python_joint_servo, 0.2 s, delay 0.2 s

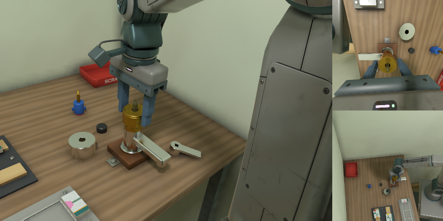R joints 0 0 -1 117 0 62 -113, 431 -1 112, 1 0 -100, 93 38 1, 57. Torso joints 393. Camera -28 205 452, 72 -44 -54, -45 -88 12
arm.servo_j([-0.003, 0.008, -0.009, 2.042, 0.005, 1.080, -1.968])
arm.gripper.move(0.057)
torso.move(0.393)

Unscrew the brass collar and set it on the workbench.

arm.servo_j([-0.009, 0.009, -0.013, 2.040, 0.002, 1.081, -1.035])
